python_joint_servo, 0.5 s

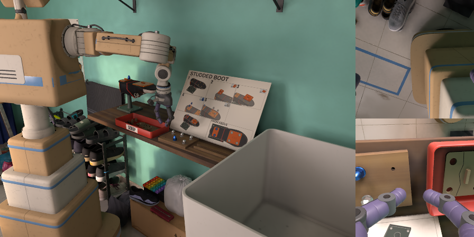R joints 90 113 -103 128 -70 -7 42, 176 -511 826, 14 6 -99, 48 87 12, 20, tips 0 -18 146, 0 18 147. L joints 3 17 -36 119 36 -115 93, 272 218 727, 0 0 -100, 0 -100 0, 126, tips 0 75 146, 0 -74 147. Torso joints 462. Base. Camera -911 -860 1269, 91 24 -35, 25 -97 0
right.servo_j([1.579, 1.970, -1.790, 2.227, -1.219, -0.116, 0.737])
right.gripper.move(0.020)
right.move_thumb(0.000, -0.018, 0.146)
right.move_index(0.000, 0.018, 0.147)
left.servo_j([0.055, 0.290, -0.624, 2.079, 0.632, -2.002, 1.623])
left.gripper.move(0.126)
left.move_thumb(0.000, 0.075, 0.146)
left.move_index(0.000, -0.074, 0.147)
torso.move(0.462)
base.move(0.000, 0.000, 0.000)

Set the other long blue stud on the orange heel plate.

right.servo_j([1.495, 2.067, -1.796, 2.058, -1.168, -0.112, 0.404])
right.gripper.move(0.019)
right.move_index(0.000, 0.017, 0.146)
left.servo_j([0.056, 0.289, -0.624, 2.077, 0.632, -2.001, 1.623])
